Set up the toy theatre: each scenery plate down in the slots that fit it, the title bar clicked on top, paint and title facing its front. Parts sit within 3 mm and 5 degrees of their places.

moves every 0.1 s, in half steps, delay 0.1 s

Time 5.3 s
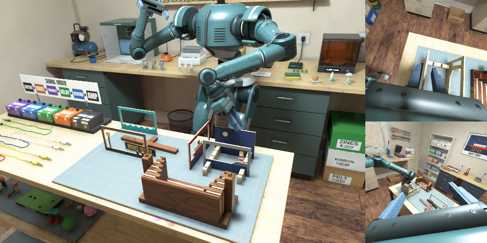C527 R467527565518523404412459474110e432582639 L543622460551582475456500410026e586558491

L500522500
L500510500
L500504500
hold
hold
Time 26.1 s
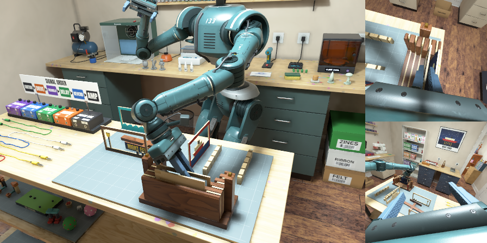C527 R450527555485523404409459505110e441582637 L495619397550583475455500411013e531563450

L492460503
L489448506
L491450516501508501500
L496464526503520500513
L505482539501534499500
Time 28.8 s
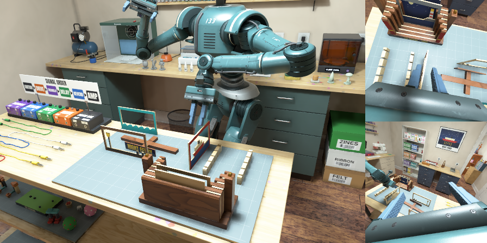C527 R450527555485523404409459505110e441582637 L503612457474585454413500549026e581556444

L497512494
L494526489
L495542488501500501500
L497548489
L498546493
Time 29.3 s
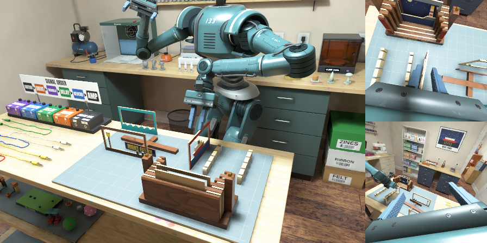C527 R450527555485523404409459505110e441582637 L502618455473585454413499550026e581557444

L499536499e489506498
L500522500
L499510499
L500504500
hold
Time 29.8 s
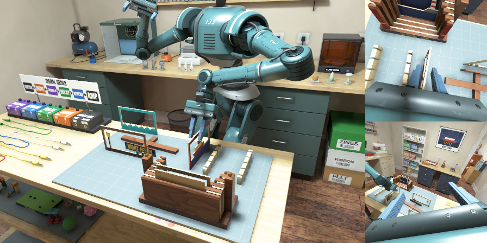C527 R450527555485523404409459505110e441582637 L502625455473585454413499550026e580558444

hold
hold
L500500500500500500474
hold
hold
hold
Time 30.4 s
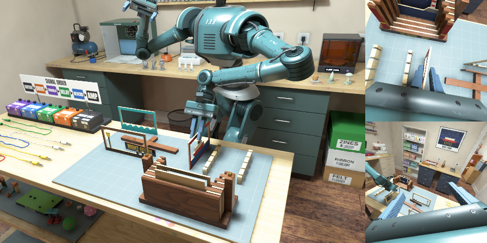C527 R450527555485523404409459505110e441582637 L502625455473585454413499550008e580558444

hold
hold
L500494500
L500482500
L500462500
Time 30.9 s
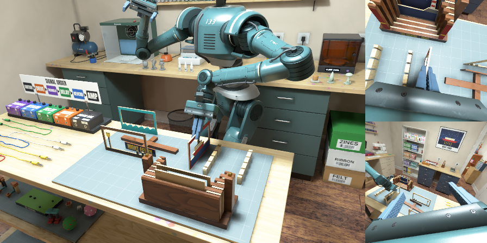C527 R450527555485523404409459505110e441582637 L502624455473585454413499550003e580558444

L500440500
L500420494500496500500
L501412487500488500500
L501410472500476500500
L500408452500464500500
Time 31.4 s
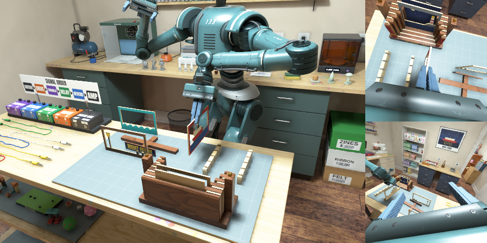C527 R450527555485523404409459505110e441582637 L502603452477585452409499542003e582553444

L500414438500452500500
L499424432499444499500
L498444431499442499500e453488490
L498466431500442500500e457488491
L499486429500442500500
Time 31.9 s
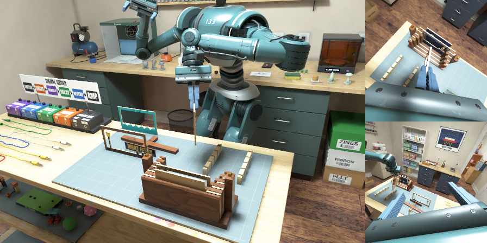C527 R450527555485523404409459505110e441582637 L502586435502585448400499495003e572550442

L501496431499442499500
L499500432499442499500
L498500434499442499500
Re500500500 L498500434499442499500e453484501
L498500436497442500500e452476503
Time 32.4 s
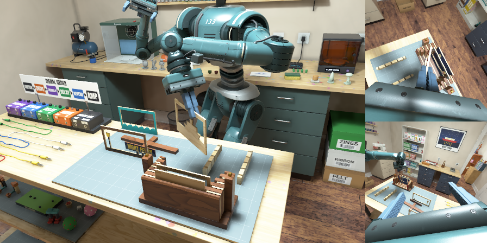C527 R450527555485523404409459505110e441582637 L502586417529585457416501445003e560550442

L498498436499444501500e448476504
L497500438500444500500e437482508
L497500444497450500500e438486509
L496500456497460500500e450488511
L499500472499474501500e464488508
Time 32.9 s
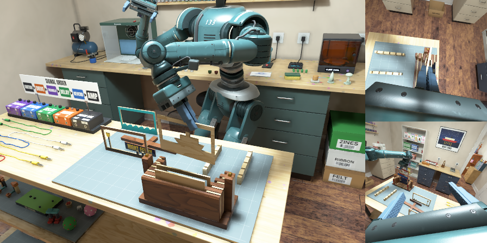C527 R450527555485523404409459505110e441582637 L501586402546585474451500413003e545545444

L499502486e483494504
L500504494e494492500
L500504500500500500500e501490501
hold
hold
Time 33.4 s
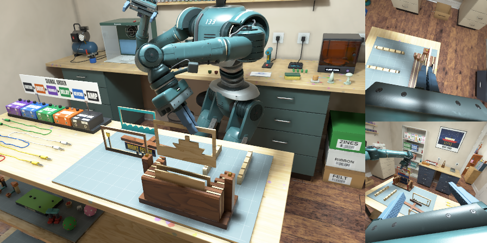C527 R450527555485523404409459505110e441582637 L501586401547585477455500411003e543543444

hold
L500512500
L500524500
L500536500
L501542501
L501538501
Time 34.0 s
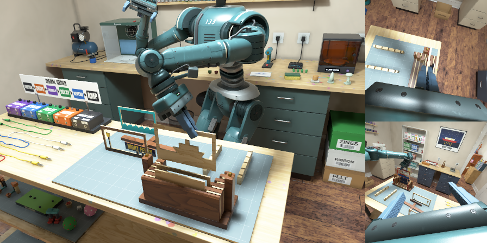C527 R450527555485523404409459505110e441582637 L501592401547585477455500411003e543545444

L500532500
L500526500
L499526501
L500528500
L500534500
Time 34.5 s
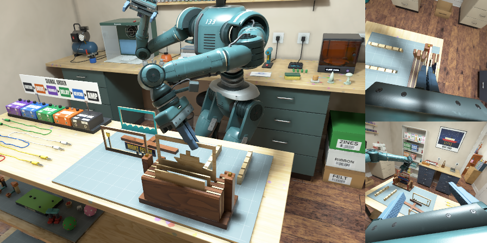C527 R450527555485523404409459505110e441582637 L501600401547585477455500410003e543549444

L500548500
L500558500
L500562500
L499558501
L499546501
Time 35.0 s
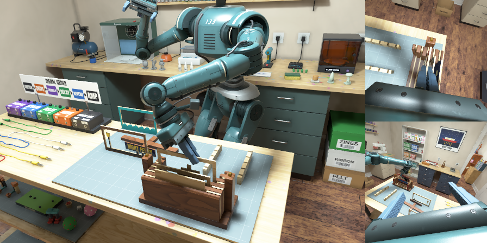C527 R450527555485523404409459505110e441582637 L501614401547585477456500410003e542555445

L500532500
L500520500
L500512500
hold
hold
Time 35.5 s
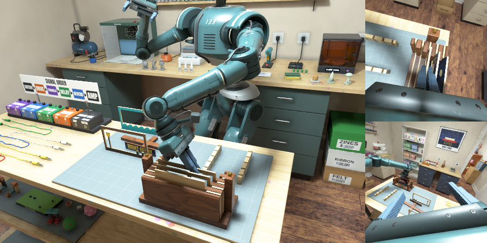C527 R450527555485523404409459505110e441582637 L500620401547585477456500410003e541557445

hold
L500502500500500500510
L500500500
hold
hold
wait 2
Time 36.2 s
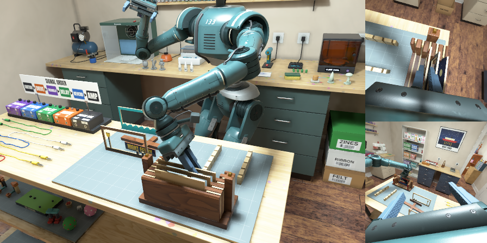C527 R450527555485523404409459505110e441582637 L500620401547585477456500410013e541557445

hold
hold
L499490501
L494478503
L490460505
L488450508501502501500
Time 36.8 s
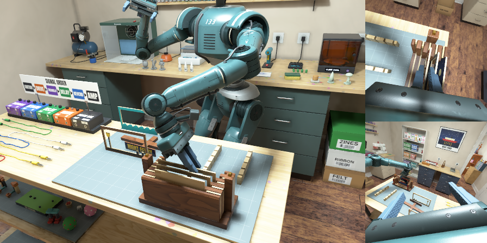C527 R450527555485523404409459505110e441582637 L499616401547585477456500410013e541555445

L485450516500510500500
L480462528500520500513
L470480545500538500500
L464496561500554500500
L461502573499562499500
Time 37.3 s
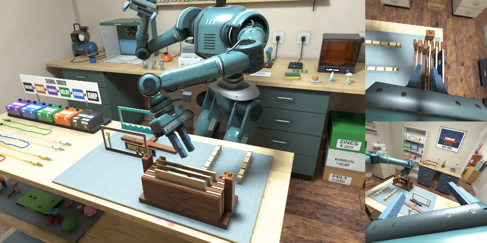C527 R450527555485523404409459505110e441582637 L493608411539585465434500425026e545551444

L459504576500564497500
L456504579500566497500e508492497
L455504580500566500500e501488501
L455504580500566500500
L455504580500566500500
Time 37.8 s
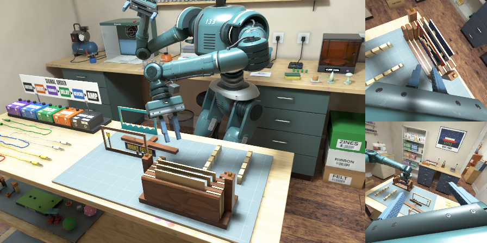C527 R450527555485523404409459505110e441582637 L482608431513584448403500475026e547549443

L455504580500566500500
L455504583500564500500
L453504585500566500500
L453504585500566500500
L456504584500566500500e485498505
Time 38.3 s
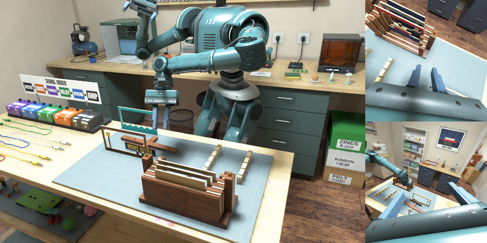C527 R450527555485523404409459505110e441582637 L470609453481584449406500534026e544550444

L456502587500566500500e483496504
L456502587500566500500e482496505
L457504590500566500500e479498505
L457504590499564501500e475500507
L458502591500564503500e478498507
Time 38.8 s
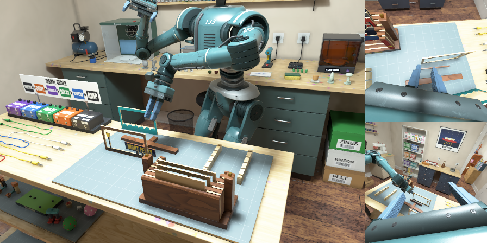C527 R450527555485523404409459505110e441582637 L460610474457583465437500578026e540549445

L459504590501566501500e475500510
L461504591501566501500e471502511
Re501500501 L461502591501566501500e470498513
L462502593501566501500e464494516
L464502591499566501500
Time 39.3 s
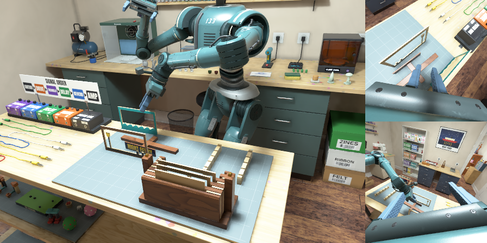C527 R450527555485523404409459505110e441582637 L449611501444583499497500600026e530548449

L465502590500564503500
L470504581501558501500
L475502566501548501500
L485502540500530500500
L494502519500514500500
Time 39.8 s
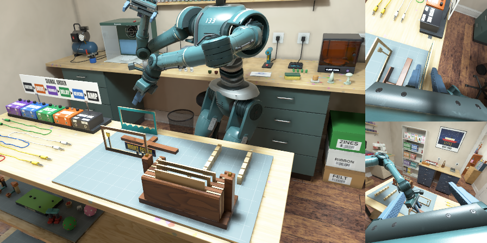C527 R450527555485523404409459505110e442582637 L442611520448582524542500591026e521548454

hold
L501500501500502500500
hold
hold
hold
L493512502
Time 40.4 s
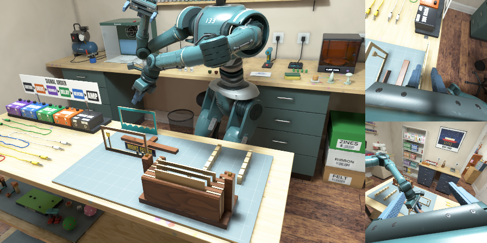C527 R450527555485523404409459505110e442582637 L442611520449582525544500590026e521548454

L488526505
L486540506e483516509
L489546503
L494544500
L499536501
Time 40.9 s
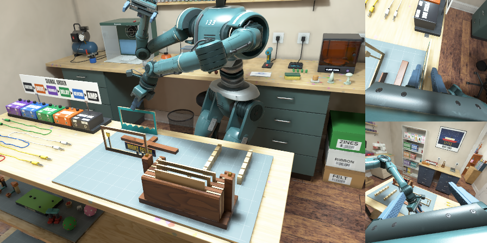C527 R450527555485523404409459505110e441582636 L439621521449582525544500590026e517553456

L500524500
L500512500
hold
hold
hold
L500500500501500501474
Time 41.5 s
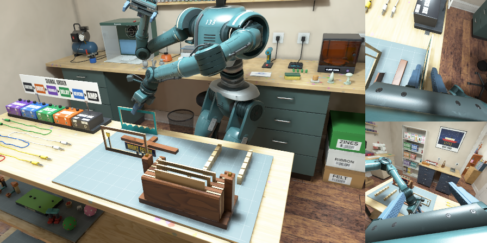C527 R450527555485523404409459505110e441582636 L439624521449582525544500590026e517555457

hold
hold
hold
hold
hold
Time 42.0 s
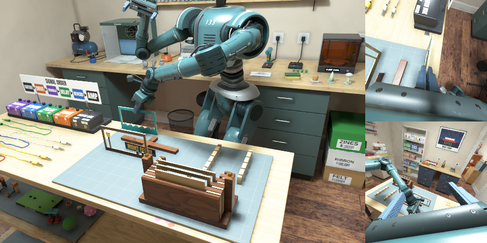C527 R450527555485523404409459505110e441582636 L439624521448582526544500590003e517555456

L500494500
L500482500
L500460500
L499438499e503460494
L501420496499496499500e507446495
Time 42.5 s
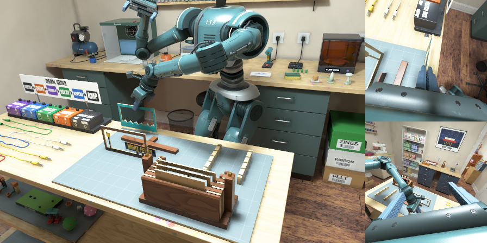C527 R450527555485523404409459505110e441582637 L439617521448582526544500590003e518551456

L505410486500490500500
L512408468500476500500
L518408447500462500500
L525414434500450500500
L529426426500444500500e543454485
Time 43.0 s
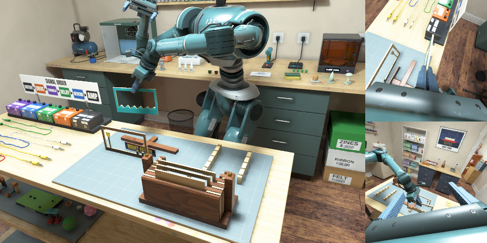C527 R450527555485523404409459505110e441582637 L443593511444582512520500598003e526539452

L530446422500442500500e540460488
L531468420500442500500
L534488420499440499500
L534496420499440499500
L536500422500442500500
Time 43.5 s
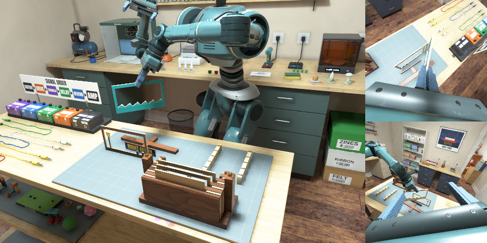C527 R450527555485523404409459505110e441582637 L451585491446582481467500595003e535533449

L537502423500442500500
L537502423500440500500e518492495
L537500423500440500500
L539500424500442500500
L539500424500442497500
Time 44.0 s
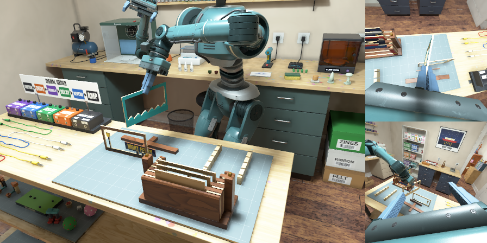C527 R450527555485523404409459505110e441582637 L461585470462582457424499565003e540533447

L540500426500442497500
L540500426499442499500
L541502427499440501500e511500497
L540500429500440500500
L540500431500442500500
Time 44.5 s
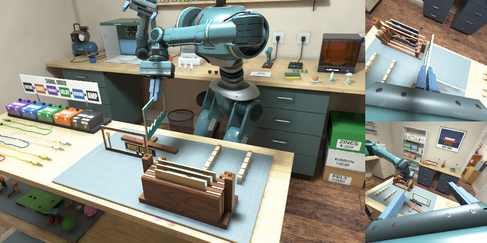C527 R450527555485523404409459505110e441582637 L471586451490582444401499517003e543533446

L540500431499442499500
L542500430499442499500
L542500433500442500500
L542500433500442500500e504502498
L540500434499442499500e497488503
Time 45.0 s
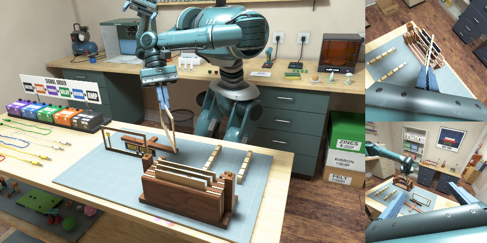C527 R450527555485523404409459505110e441582637 L482586433520583447407500464003e544535445

L539498436499442499500e496486504
L539498436497442500500e494494503
L539500436499444501500
L538500437500444500500
L534500444500448500500
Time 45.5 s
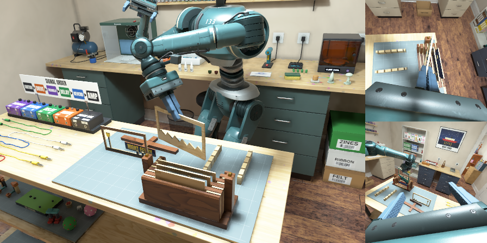C527 R450527555485523404409459505110e441582637 L492586416544582465437500422003e542535446

L525500458499460499500
L517500472499474499500
L506502487
L501504496
L500504500499500501500
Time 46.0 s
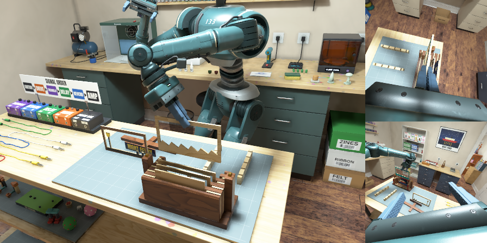C527 R450527555485523404409459505110e441582637 L496586409551582475455501411003e539536447

hold
L500500500500500500500
hold
hold
hold
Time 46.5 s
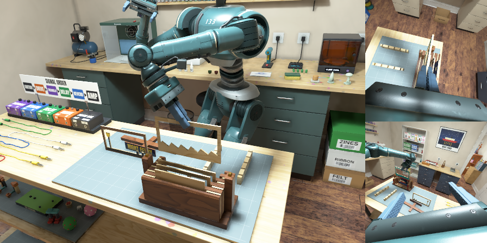C527 R450527555485523404409459505110e441582637 L496587409551582475455500410003e539536446

L500510500
L501522499501500501500
L501534499
L501540499501498501500
L501538499
L500532500
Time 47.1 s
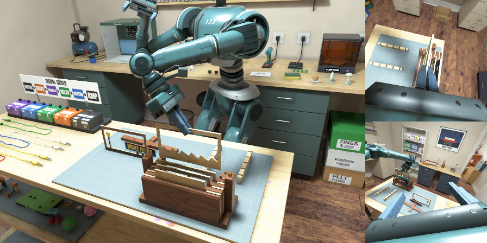C527 R450527555485523404409459505110e441582637 L496594409551583476456501410003e539540446

L500528500
L500526500
L500528500
L500534500
L500546500
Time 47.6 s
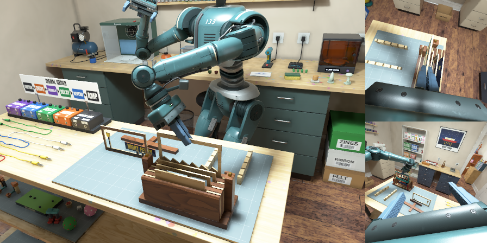C527 R450527555485523404409459505110e441582637 L496601409551583476456501410003e538543446

L500558500
L500562503
L500558503
L500546500
L500532500
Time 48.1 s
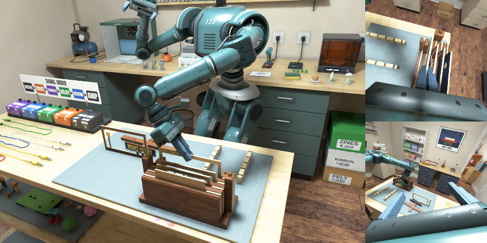C527 R450527555485523404409459505110e441582637 L496616409551583476456500410003e536550446

L500520500
L500512500
hold
hold
hold
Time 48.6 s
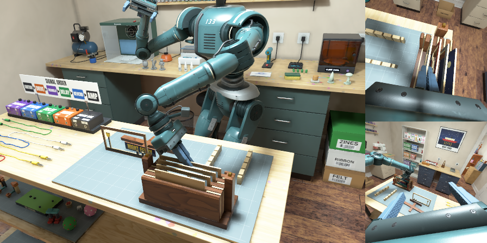C527 R450527555485523404409459505110e441582637 L496620409551583476456500410003e535551446

L500502500500502500510
L500500500
hold
hold
hold
hold
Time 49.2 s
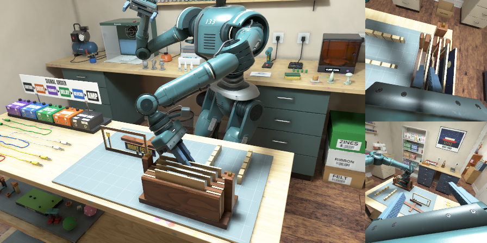C527 R450527555485523404409459505110e441582637 L496620409551583475456500410013e536551446

hold
L499490501
L494478503
L490460505
L488450505
L480450504500508500500
L472460501500520500513
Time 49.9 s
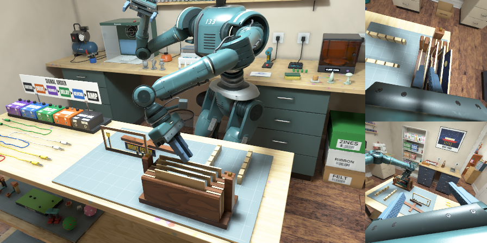C527 R450527555485523404409459505110e441582637 L494611410550583475455500411013e535547447

L459478498500538500500
L446494497500554500500e488484505
L440500497501564499500
L439500499500566500500
L436502502500566500500
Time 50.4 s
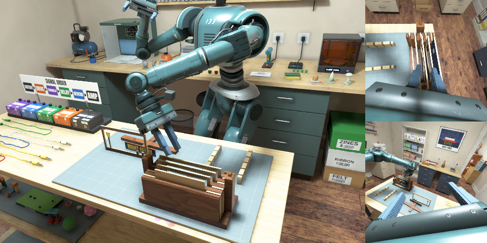C527 R450527555485523404409459505110e441582637 L482607410536583457422501437026e534543447

L437500505500566500500
L438500509500566500500
L441500514500566500500
L444502520501566501500
L445502526501566501500
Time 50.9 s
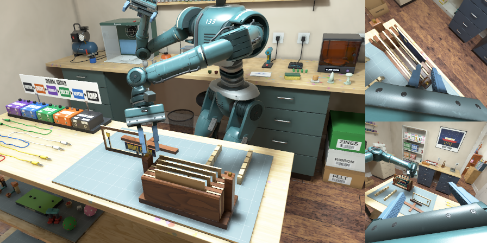C527 R450527555485523404409459505110e441582637 L466607412505582443400501493026e536542447

L446500530500566500500e518494495
L448500537500566500500e517490496
L451500542500566500500
L454500548501566501500
L457500553501566501500
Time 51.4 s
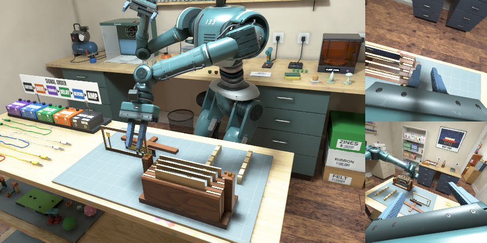C527 R450527555485523404409459505110e441582637 L452607422472582451414501550026e540541445

L462502560500566500500
L464502567500566500500
L465502571500566500500
L470500575500566500500e503498500
L473500581500568500500
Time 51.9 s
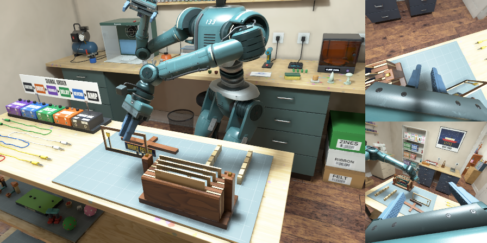C527 R450527555485523404409459505110e441582637 L443607438449582475457500590026e543542444

L475498585503568500500
L478502588503566500500
L479500589500566500500
L482502589500566500500
L486506581500560500500
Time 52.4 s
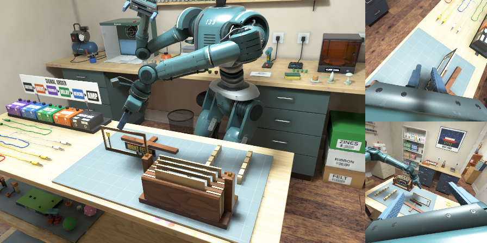C527 R450527555485523404409459505110e441582637 L437607461444582509515500599026e539545445

L489514569500550500500
L494520543500532500500
L498522520500514500500
L499516504500504500500
L500510500
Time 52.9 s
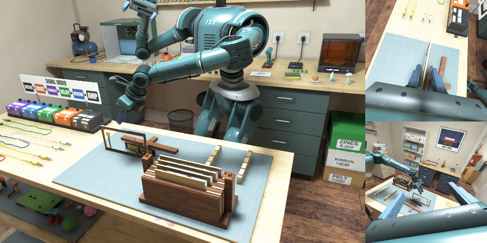C527 R450527555485523404409459505110e441582637 L435611473449582526544500590026e535549447

L500504500
hold
hold
L493512505
L488526508
